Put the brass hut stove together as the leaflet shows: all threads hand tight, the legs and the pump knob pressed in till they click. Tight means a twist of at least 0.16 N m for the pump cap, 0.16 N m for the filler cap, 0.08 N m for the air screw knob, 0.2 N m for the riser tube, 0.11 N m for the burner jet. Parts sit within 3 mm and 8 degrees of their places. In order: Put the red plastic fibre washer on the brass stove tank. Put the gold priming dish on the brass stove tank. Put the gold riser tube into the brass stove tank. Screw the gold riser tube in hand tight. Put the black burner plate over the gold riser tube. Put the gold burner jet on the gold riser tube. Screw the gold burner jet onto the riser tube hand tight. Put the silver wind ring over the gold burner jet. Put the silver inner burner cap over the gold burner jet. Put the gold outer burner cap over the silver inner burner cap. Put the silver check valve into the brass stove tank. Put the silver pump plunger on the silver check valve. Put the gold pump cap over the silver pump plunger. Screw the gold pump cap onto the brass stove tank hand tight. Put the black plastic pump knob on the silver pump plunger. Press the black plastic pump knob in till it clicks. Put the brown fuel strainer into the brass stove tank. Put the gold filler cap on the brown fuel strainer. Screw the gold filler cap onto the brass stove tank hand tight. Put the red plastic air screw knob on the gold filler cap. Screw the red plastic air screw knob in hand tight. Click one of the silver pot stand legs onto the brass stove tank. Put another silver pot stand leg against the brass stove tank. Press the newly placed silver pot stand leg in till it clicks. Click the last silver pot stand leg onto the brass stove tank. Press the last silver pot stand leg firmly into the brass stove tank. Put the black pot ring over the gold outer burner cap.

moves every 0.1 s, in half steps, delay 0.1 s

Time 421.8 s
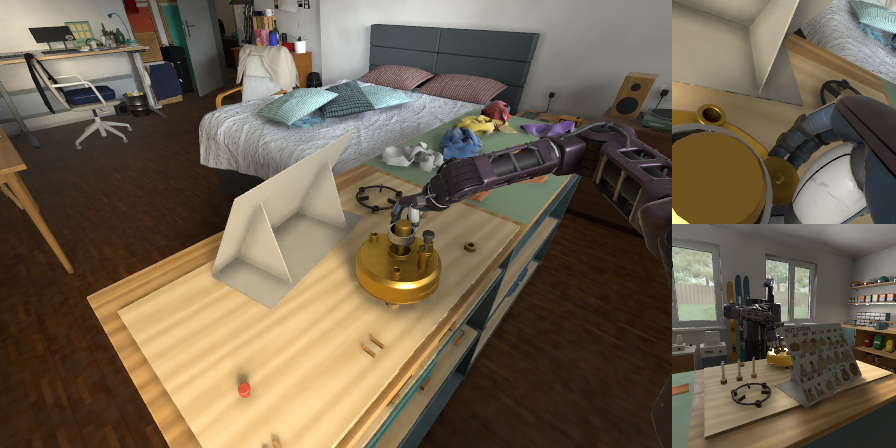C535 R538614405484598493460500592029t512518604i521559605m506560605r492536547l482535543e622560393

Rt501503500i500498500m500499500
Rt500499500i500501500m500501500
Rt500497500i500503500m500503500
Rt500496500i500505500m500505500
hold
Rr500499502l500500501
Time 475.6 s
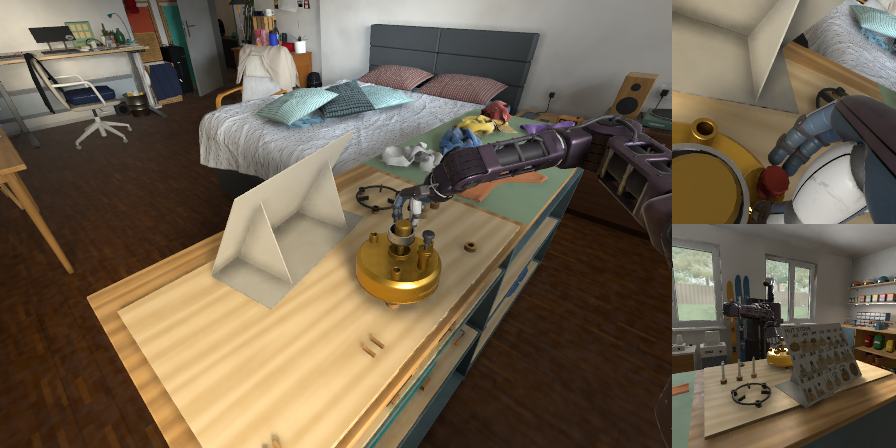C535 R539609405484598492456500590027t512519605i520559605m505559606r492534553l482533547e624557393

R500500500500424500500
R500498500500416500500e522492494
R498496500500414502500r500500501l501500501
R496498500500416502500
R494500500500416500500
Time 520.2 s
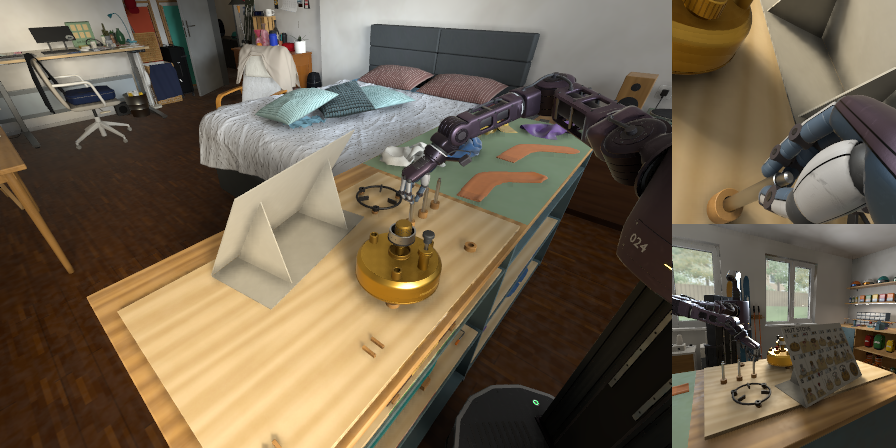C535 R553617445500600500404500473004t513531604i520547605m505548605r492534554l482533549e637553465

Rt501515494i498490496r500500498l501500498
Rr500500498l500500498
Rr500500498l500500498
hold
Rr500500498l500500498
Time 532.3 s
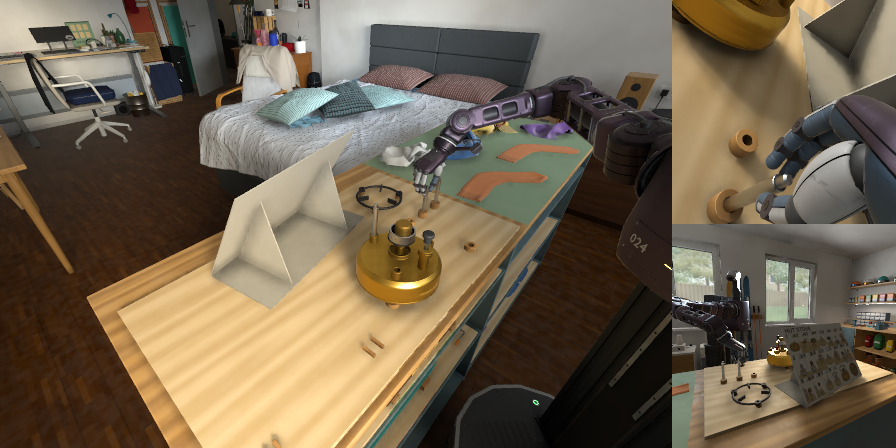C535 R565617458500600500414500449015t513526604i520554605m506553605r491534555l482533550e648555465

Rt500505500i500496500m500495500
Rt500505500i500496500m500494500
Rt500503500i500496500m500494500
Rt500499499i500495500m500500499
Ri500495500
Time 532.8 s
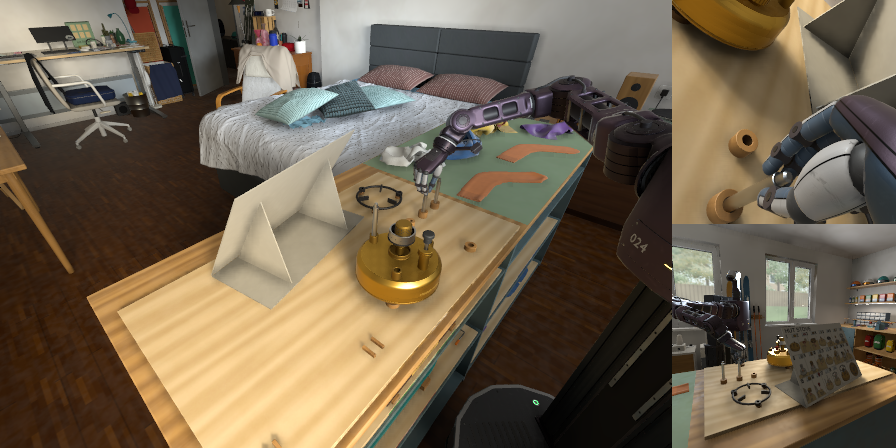C535 R565617458500600500414500449006t513529605i520548605m506547606r491534556l482533550e648555465

Rt500508498i499499499m499496498
Rt501516496i498497498m499492497r500500498l500500498
Rt502517495i498497498m499491497
Ri499494498r500500497l501500498
Rt501513495l501501498
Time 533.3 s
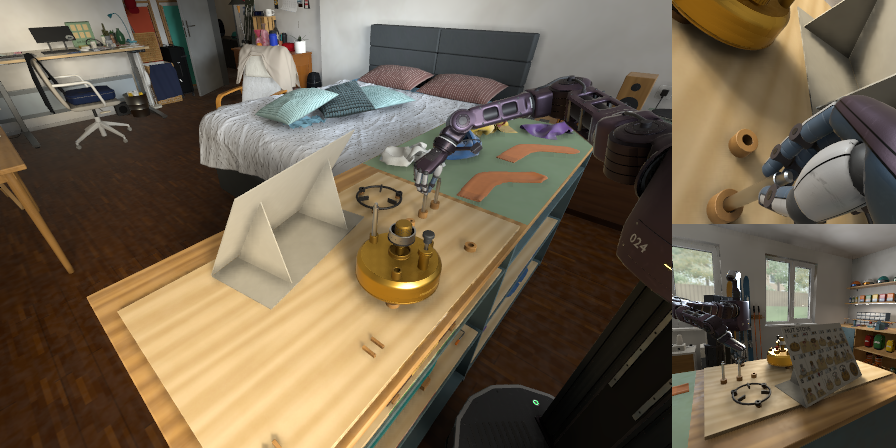C535 R565617458500600500414500449004t513531605i520548605m505547606r492534554l482533549e648555465

Rr500500498
Rr500500498l500500498
hold
Rm500492496r500500498l500500498
hold
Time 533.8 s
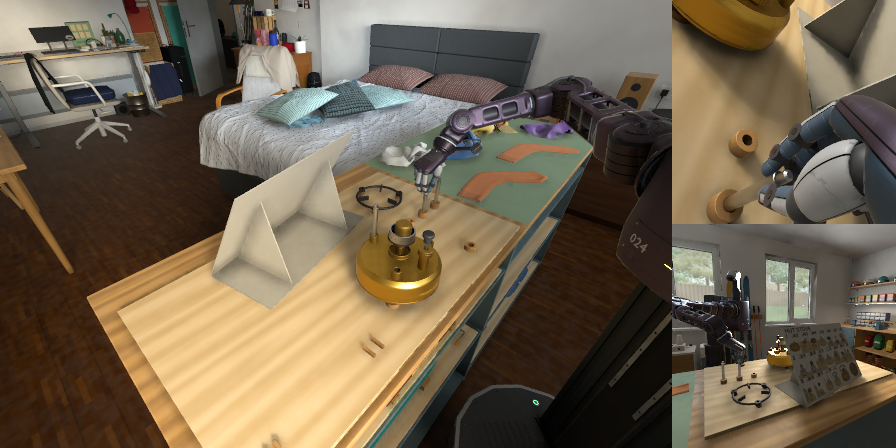C535 R565617458500600500414500449003t513531604i521547605m505546606r492534551l482533546e648555465

Rt500513496r500500498l500501498
R501486496
R501464496
R499434494t499513495r500501499l500501499
R495404487500498500500i497492497r500501499
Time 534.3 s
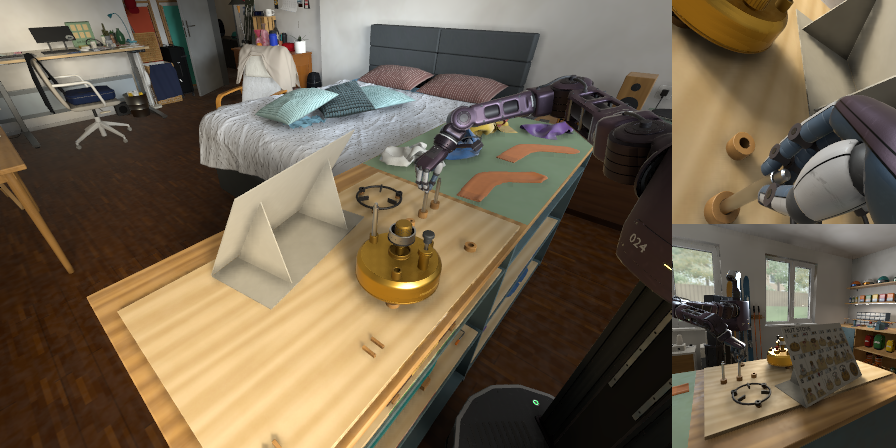C535 R565615458500600500414500449003t513531605i521548606m505545605r492534549l482534544e648555464

R489386473t501513496i497490496m500497499r500501499
R481384453500496498500t502513495i497488494r500501499
R473394433500494498500i497487495m500497499
R466408418500492500500t503514495m499496498
R460420404500492500500r500501499
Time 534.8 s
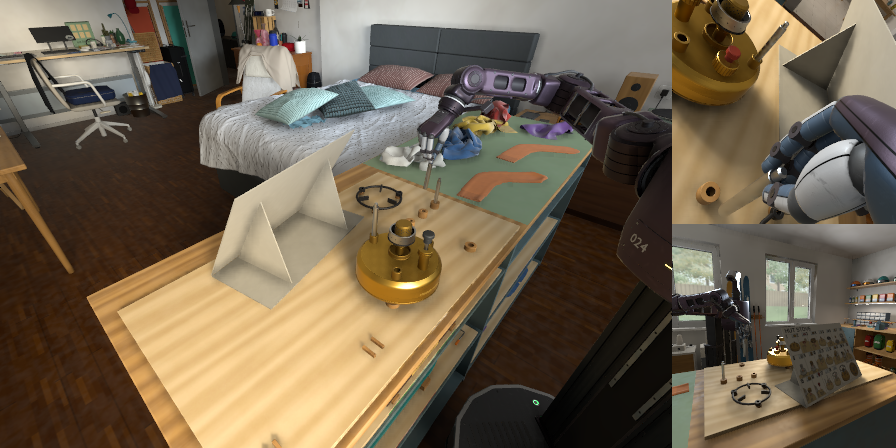C535 R562586449500600500415500447000t511533604i521549606m505540603r492535547l482535543e645554465

R456432393498490500500t503515495i497487495
R453446389498490500500
R452458384500490500500
R451468378500490500500
R453480378500488502500t504515494i497486494m500496498e415460469
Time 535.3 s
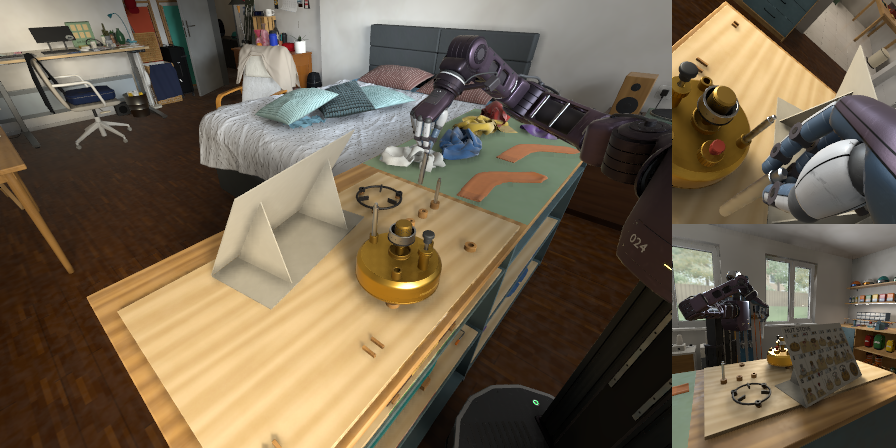C535 R551570424500600500419500441000t511533604i520549606m504539603r492536547l482535543e618558463

R453492376500488502500e425446465
R455504379500490502500e425452456
R454522383498490500500e420476449
R453542387498490500500e425492448
R460564402498492502500t505515494
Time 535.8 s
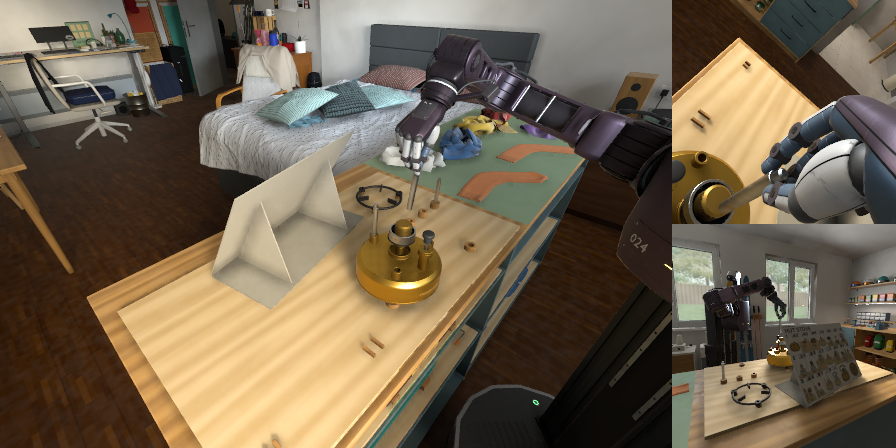C535 R537568389501600501426501432000t511533604i521549606m504538603r492536547l482535543e595547452

R472584427500494502500
R484586456498496502500
R496570481498498502500
R501546494
R502522498t506515494i496486494
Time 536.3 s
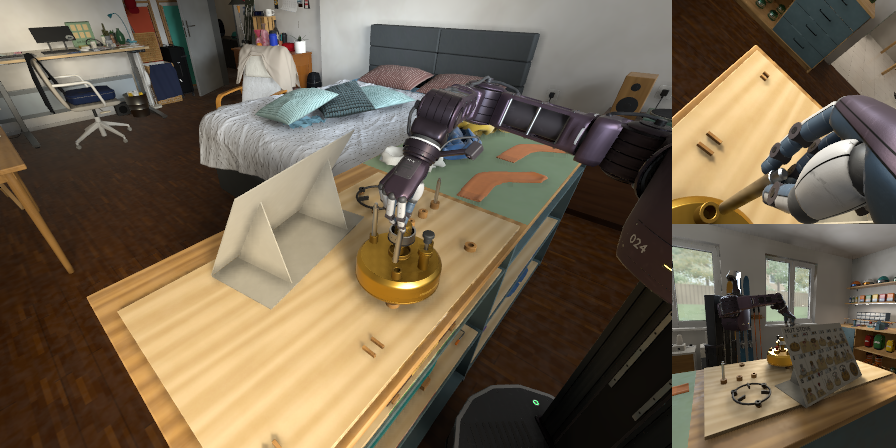C535 R530587373500600500430500429000t511533604i521549606m504538603r492536547l482535543e583553444

hold
hold
hold
hold
hold
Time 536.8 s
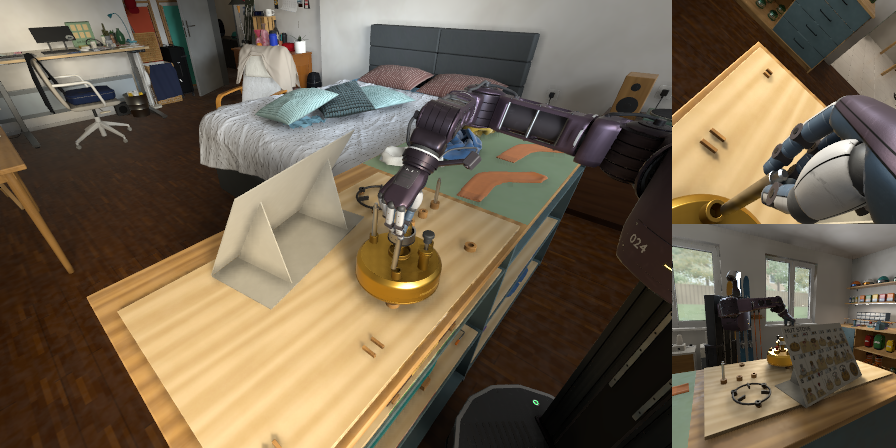C535 R530590373500600500430500429000t511532604i519549606m504538602r492536547l482535543e583554444

R504500499
hold
hold
R502498498
hold
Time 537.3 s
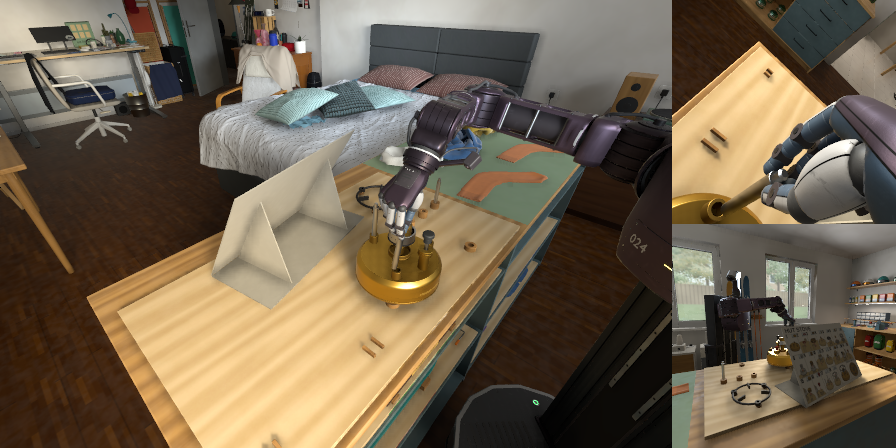C535 R530590373500600500430500429000t511532604i519549606m504538602r492536547l482535543e584554444

hold
R502498498499500496500
R504498501496500491500
R504498501495500487500
R502498500496500487500
hold
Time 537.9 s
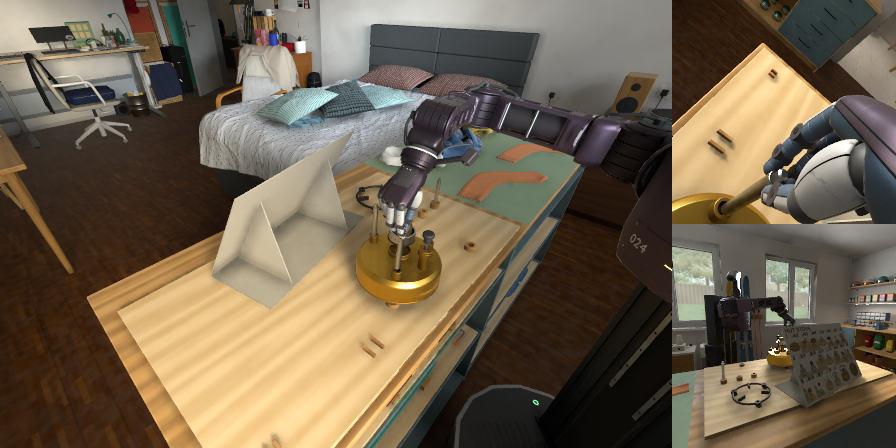C535 R531590373506600497430502429000t511532604i519549606m504538602r492536547l482535543e584554444

hold
hold
R501500496
R499500496
R499500496
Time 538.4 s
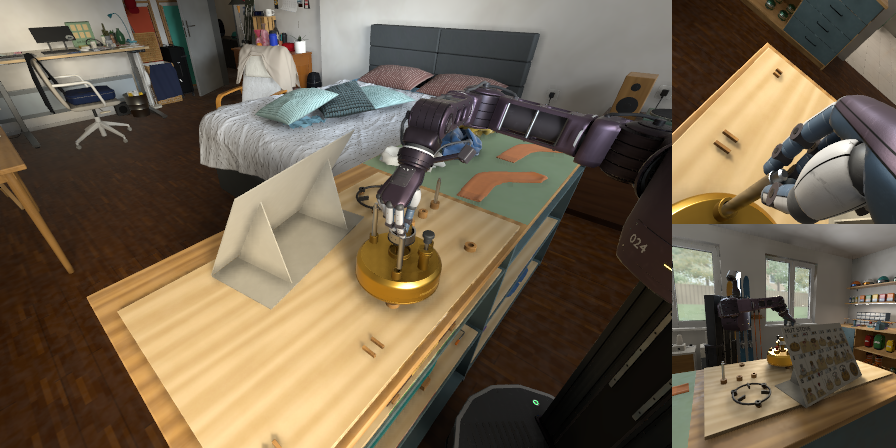C535 R531590373509600497430504429000t511532604i519549606m504538602r492536547l482535543e583554444

hold
hold
hold
R500498498498500500500
R500502498
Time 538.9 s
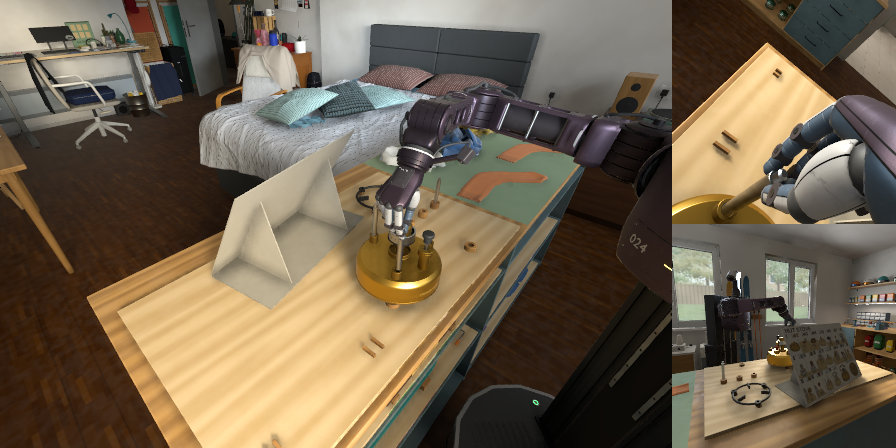C535 R530590373509600497430504429000t511532604i519549606m504538602r492536547l482535543e583555444

R500506498
R501510496
R501508496
hold
Rt506515495i498484494
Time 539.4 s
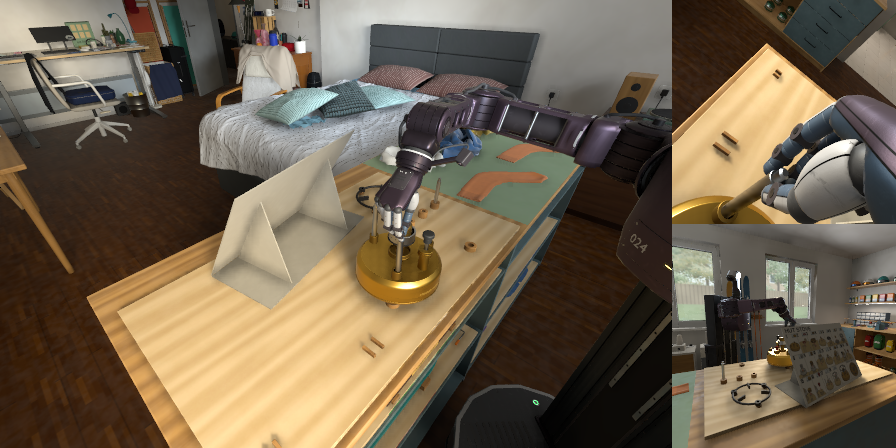C535 R530591373509599495430503429000t512532604i519549606m504538602r492536547l482535543e583555444

hold
R502504498
R502496498
R502488498
hold
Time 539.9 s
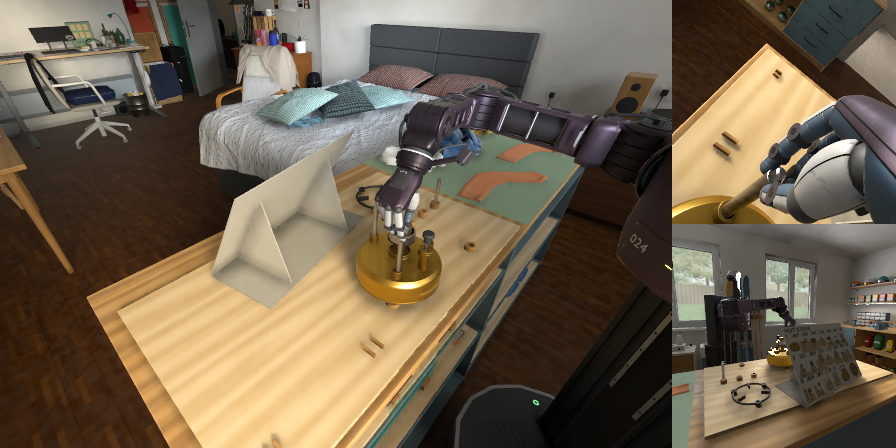C535 R530591373509599496430503429000t512532605i522548606m504537602r492536547l482535543e583555444

hold
R502496498
hold
hold
R500500500500500502500
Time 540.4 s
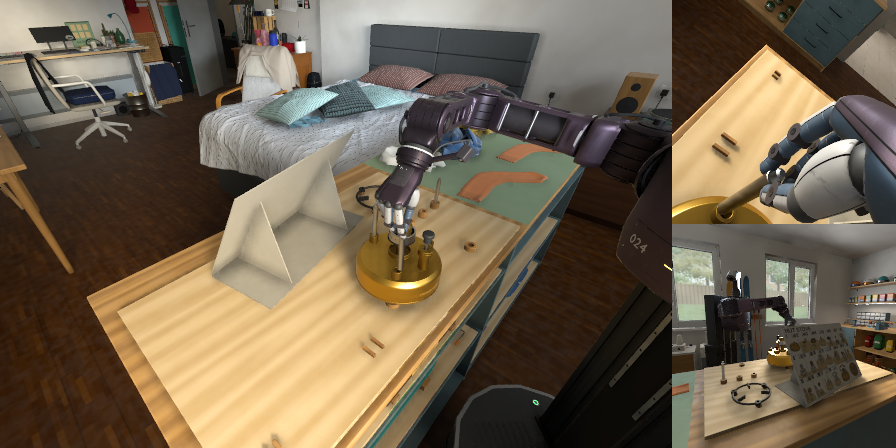C535 R530590373509599496430503429000t512532605i522548606m504537602r492536547l482535543e583555444

R500500502499500504500
hold
hold
hold
R500498500502500502500
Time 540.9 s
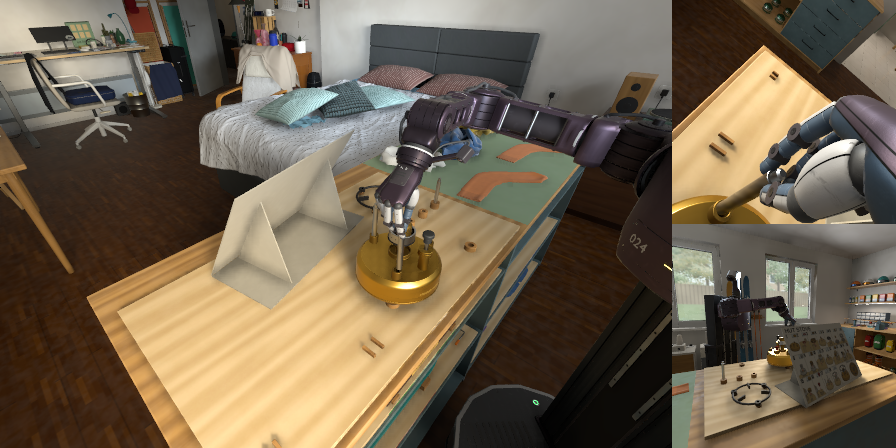C535 R530590373508600495430502429000t512532605i522548606m504537602r492536547l482535543e583555444

R500500502501500504500
hold
hold
hold
R505500497
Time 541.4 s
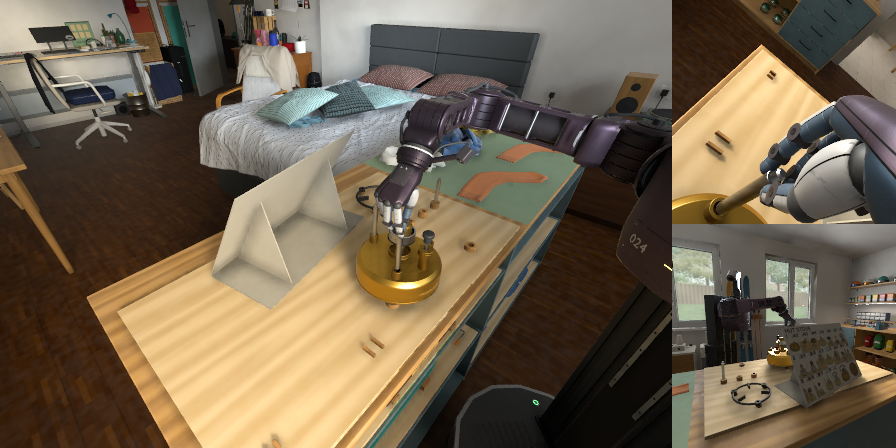C535 R529590374506600496430501429000t512532605i522548606m504537602r492536547l482535543e584555445

R507502497500500502500
R505508497t506516494i495485493m501498499
R502510498
R502508498
hold
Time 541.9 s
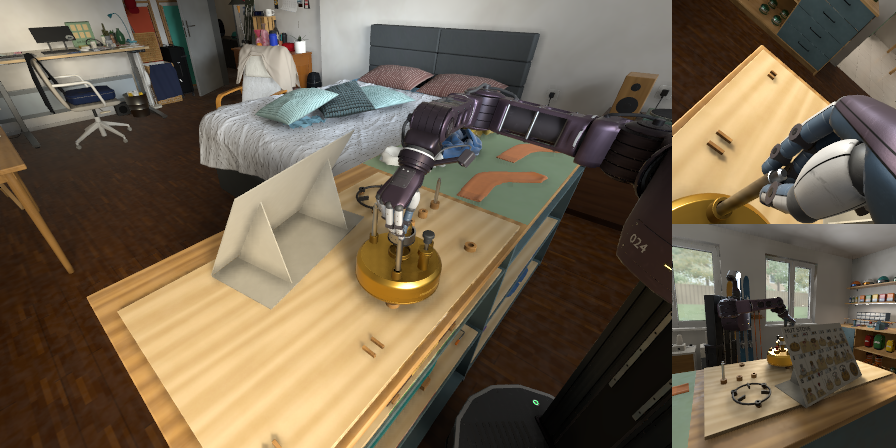C535 R530591374505600495430500429000t513532605i520549606m505537602r492536547l482535543e584556445

hold
hold
R500496498
R500488498
R500488498
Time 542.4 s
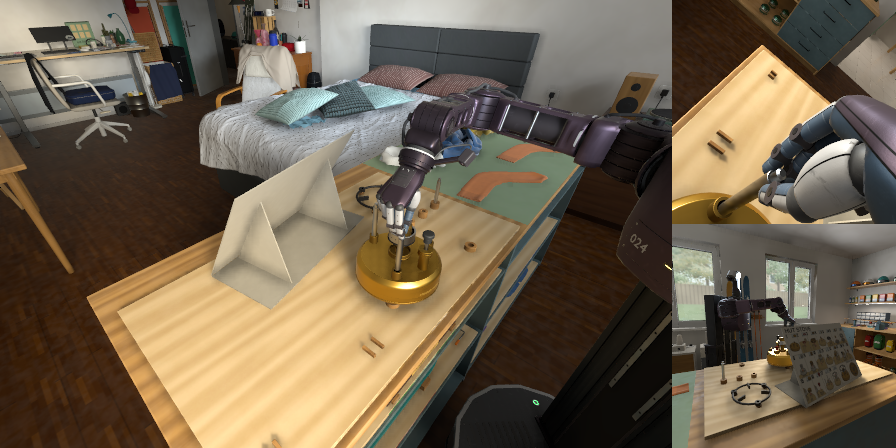C535 R530591374505600495430500429000t513531605i520549606m505537602r492536547l482535543e584556445

hold
hold
hold
R503498495
R505500493500500498500
Rt504516494
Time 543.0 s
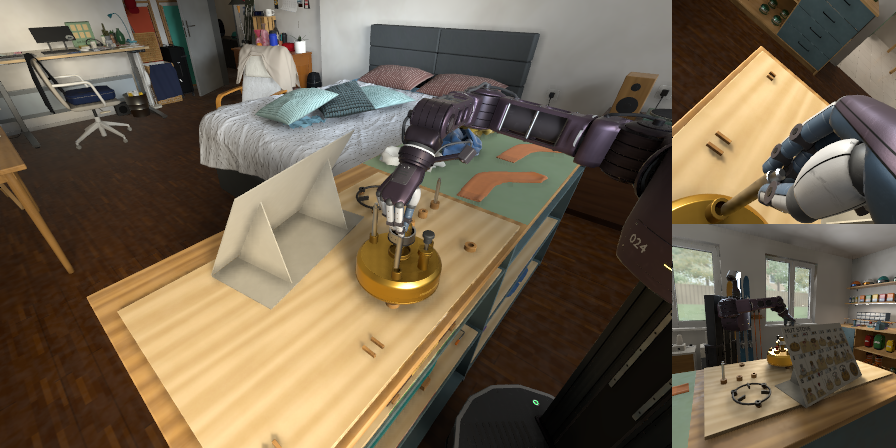C535 R530590374505600495430500429000t513531605i520549606m505537602r492536547l482535543e584555445

hold
hold
R501500496
R501504496
R503510496
R503512496
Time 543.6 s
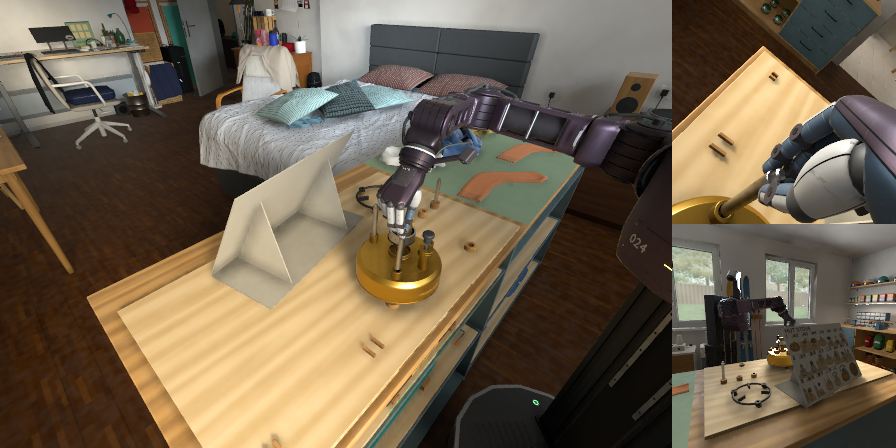C535 R530590373506600495430501429000t513531605i520549606m505537602r492536547l482535543e584555445

hold
R502502498t503516494
hold
hold
hold
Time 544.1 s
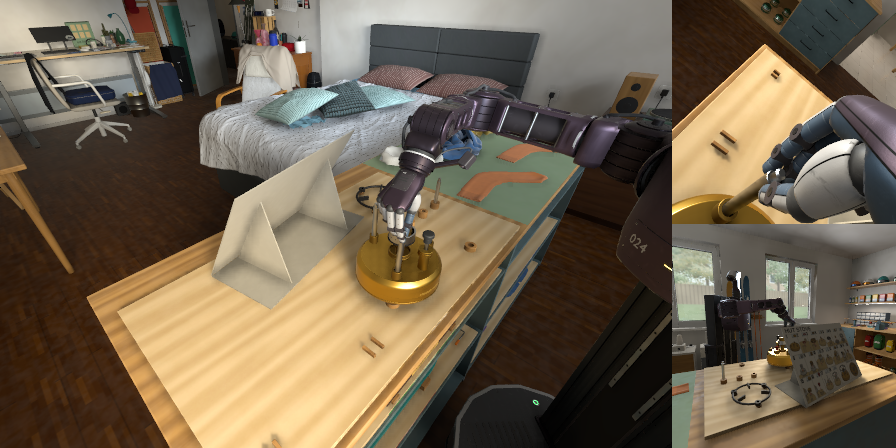C535 R531592373506600495430501429000t513531605i520549606m505537602r492536547l482535543e584556445

R500512500
R500524500
R502518500
R502506498
hold
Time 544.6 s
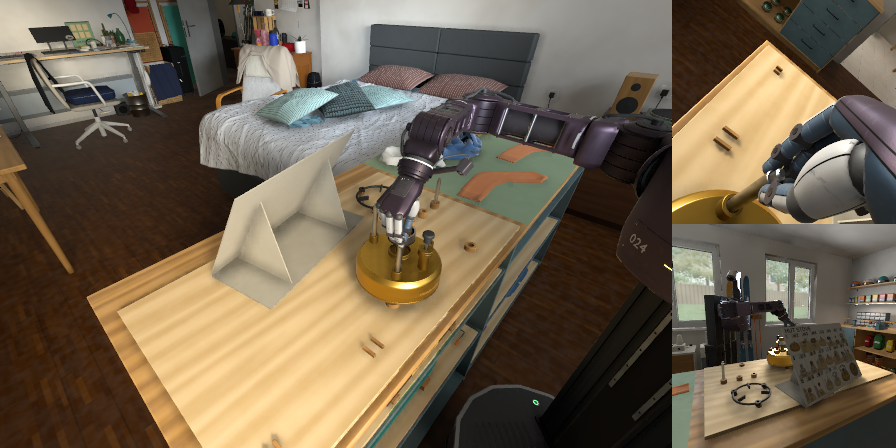C535 R530596374506600495430501429000t513531605i520549606m505537602r492536547l482535543e584558445

hold
hold
Rt502512496i498488495
Rt500504499i499496499m500499500
Rt500499500i500501500m500501500
Rt500497500i500503500m500504500
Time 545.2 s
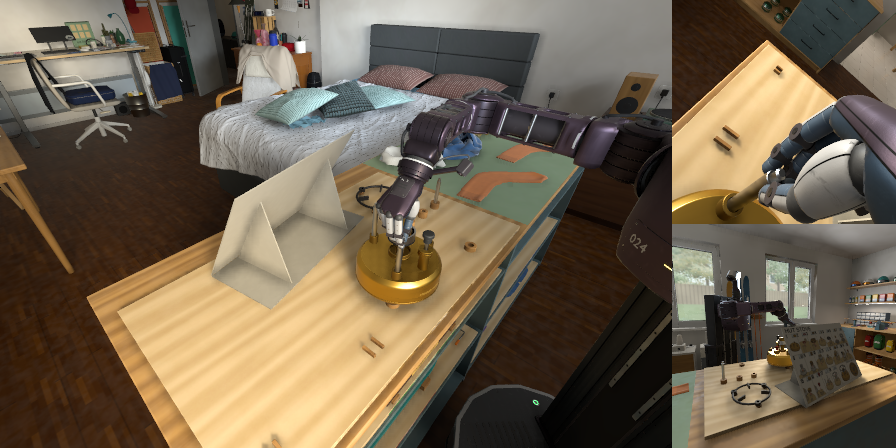C535 R530596373506600495430501429000t513531605i520549606m505537602r492536547l482535543e584558445

Rt500495500i500505500m500506500
Rt500487499i499512499m501517501r500499504l501498502
Rt500491499i499509499m501519502r500499503l501498503
Ri500504499m500514502r500498506l500500504
Rt500499500r500500503l500499503
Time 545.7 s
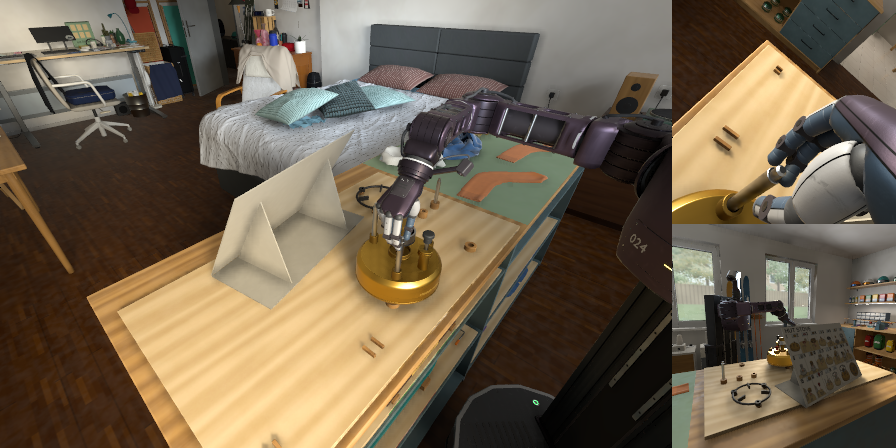C535 R530596373506600495430501429023t513520604i520560606m506552603r492535549l482533545e584558445

Rr500500503l500500501
R502496498i500499500r500500502l500500501
R502478500l500500501
R500460500m500501501r500500502
R503460496505500507500l500500501
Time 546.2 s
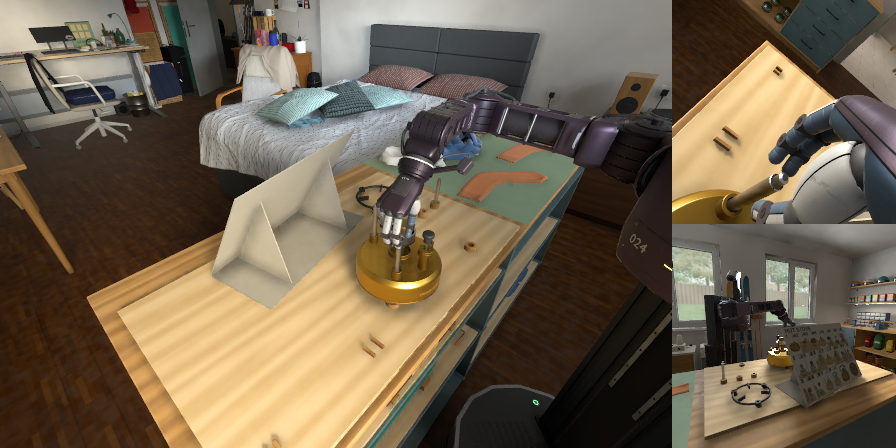C535 R530594374506600495430501429027t513519604i520559605m505558605r492534554l482533548e584557445

R506472491510500512500r500499501l500500501
R506486491l500500502
hold
R502500498500500502500
hold
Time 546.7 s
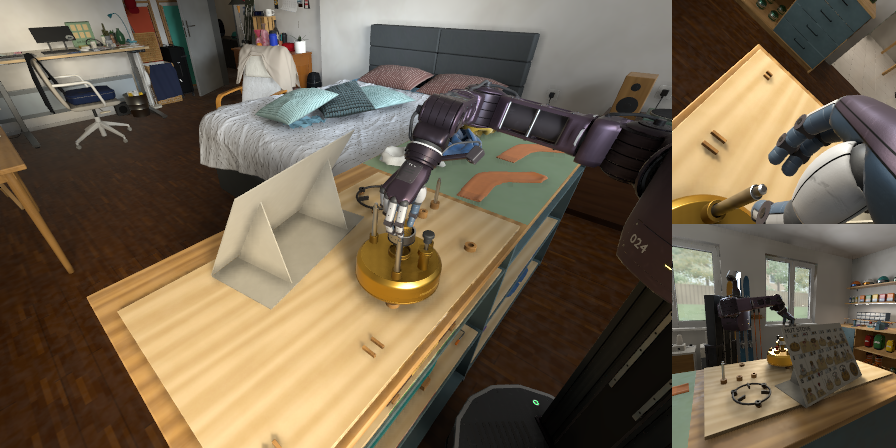C535 R531588373501600500430500429027t513519604i520559605m505559606r492533555l482533550e584554444

hold
R500498498
hold
R500500498
R501514496
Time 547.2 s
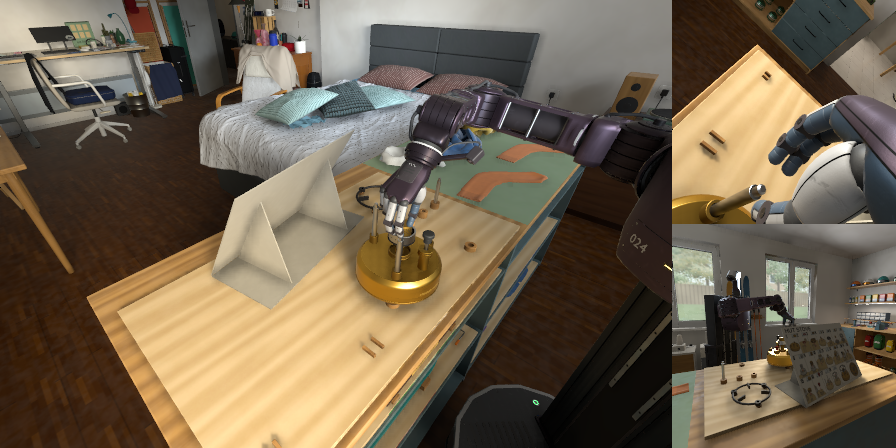C535 R531588373500600499430499429027t513519604i520559605m505559606r492533555l482533550e584554445

R499530496
R498538498
R500538498
R502524498
hold
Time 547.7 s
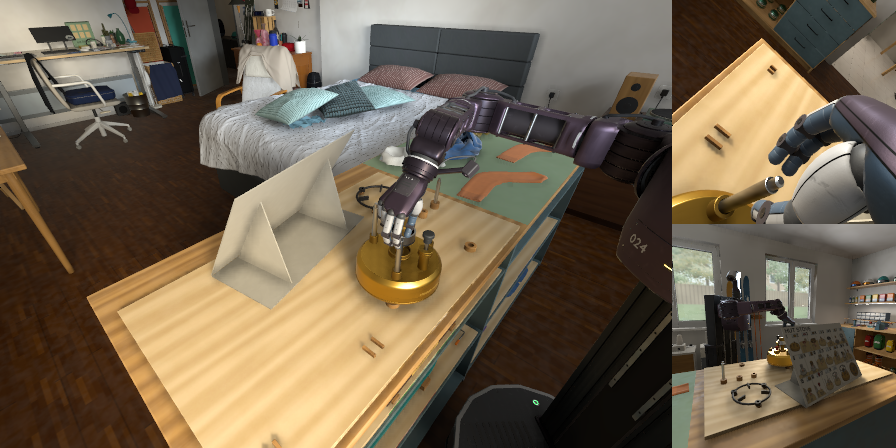C535 R530595373500600499430499429027t513519604i520559605m505559606r492533555l482533550e584558445

hold
hold
Rt500505500i500496500m500494500
hold
Ri500496500m500494500
Rt500504500i500496500m500494499
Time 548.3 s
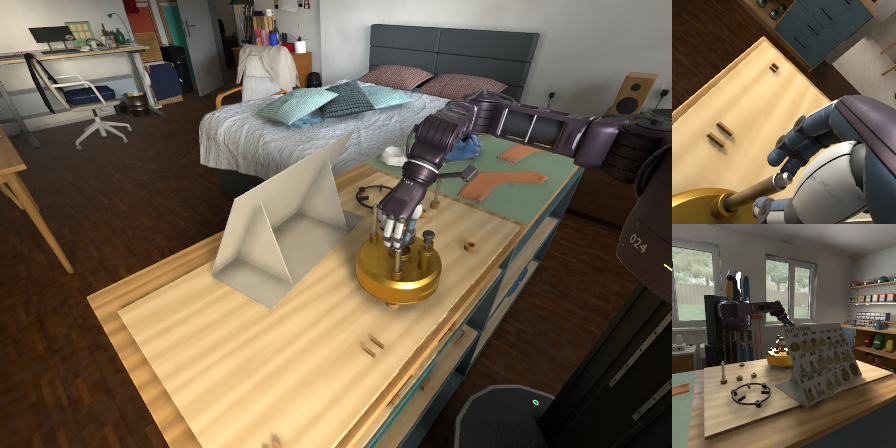C535 R530596373500600499430499429020t513523604i520556605m505555606r492533555l482533550e584558445

Ri500496500m500494500
Rt500504500i500495500m500495500
Rt499504500i500495500m500495500
Rt499504500i500495500m500494500
Rt499500500i500495500m500499500
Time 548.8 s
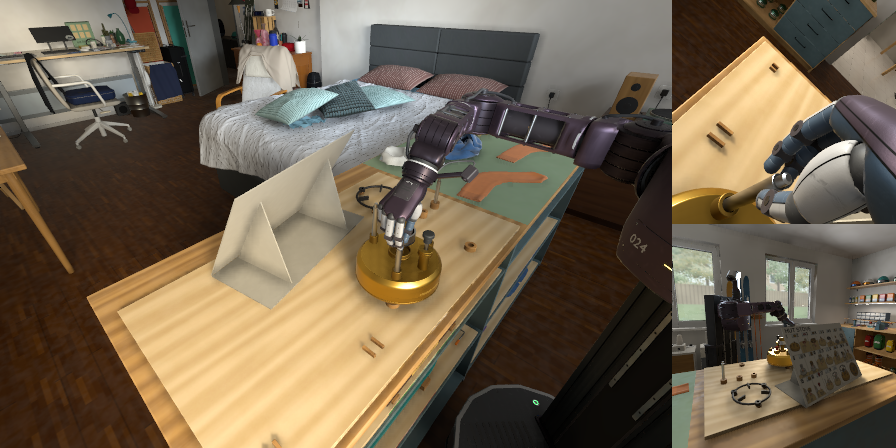C535 R530596373500600499430499429009t513527605i520550605m505548606r492533555l482533550e584558445

Rt500499500i500495500m500500499
Ri500494500
Rt501508498i499498499m500495498
Rt502515495i498497497m499492497r500500498l501500498
hold
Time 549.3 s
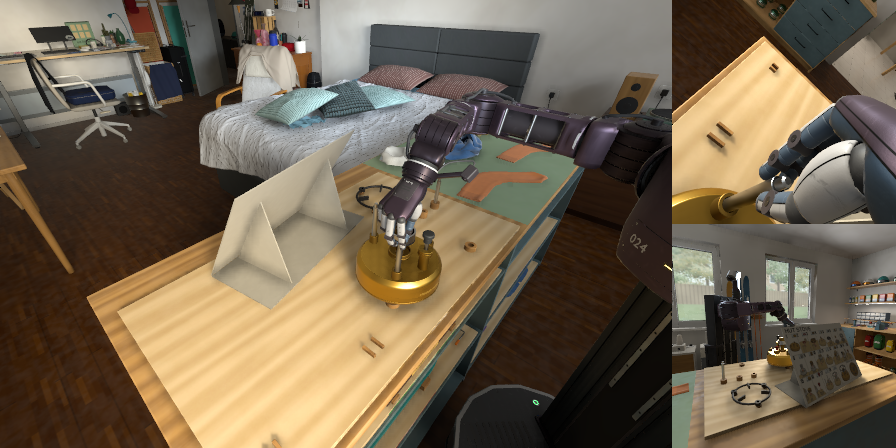C535 R530596373500600499430499429007t512526605i521545606m505547605r492533555l482533550e584558445

Rt501515495i499495496r500500497
Rt500513496l500500498
Rr500500498
Rt499512496m500493497r500500498l500500498
hold
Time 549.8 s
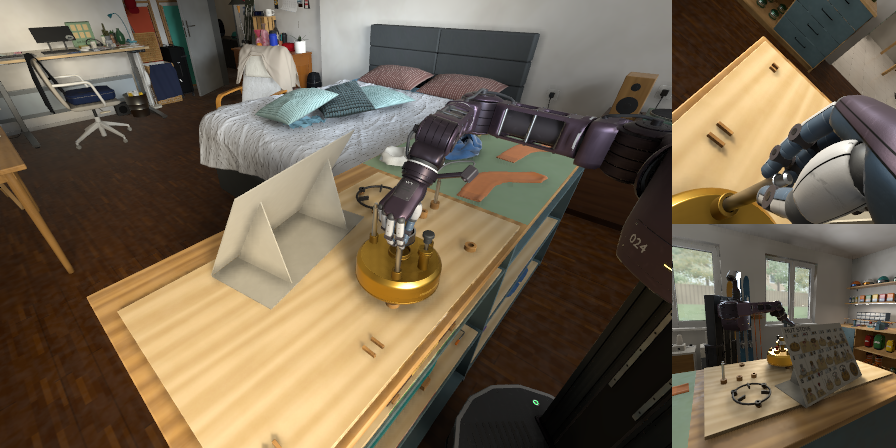C535 R530596373500600499430499429004t514529604i520546605m505545605r492533552l482533547e584558445

Ri498494498r500500498l500501498
hold
R502502498t499515495i498493498m500491496r499500498l500501498
R500510500t499516494i498492497m500491495r499501498
R502516500t499517493m499490495l500501498
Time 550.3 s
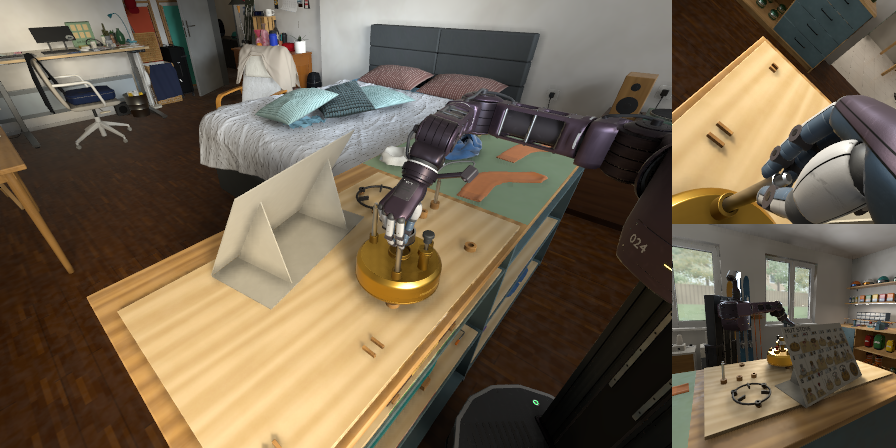C535 R530596373499600499430499429004t514529604i520546605m506545605r492533549l482534544e584558445

R502522500t499520492i498491496r500501499
R502524500t500523491i498490496m499489495r500501499
R500522500t500522491m500488494
Rt502523490i498489495r500501499
Rr500501500
hold
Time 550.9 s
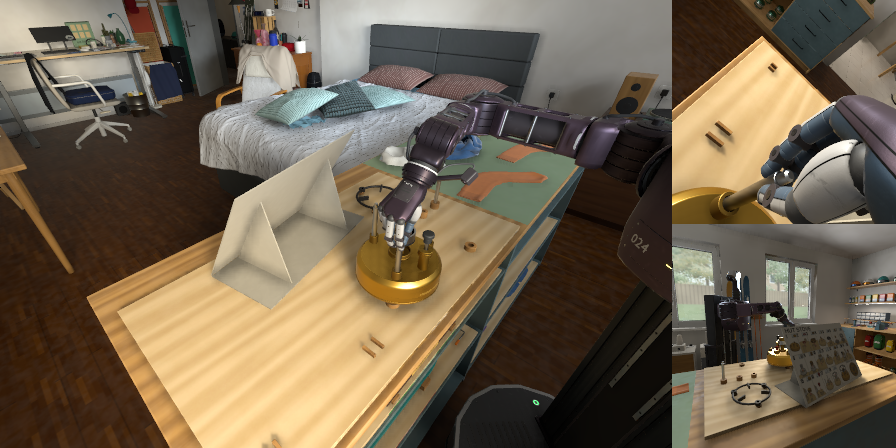C535 R530597373498600499430498429002t514530604i521545605m505545605r492535547l482535543e584559445

R500516500
R500510500
R500502500
R500496498
R500494498
R500494498t501519492i496491496m499489494r500501499
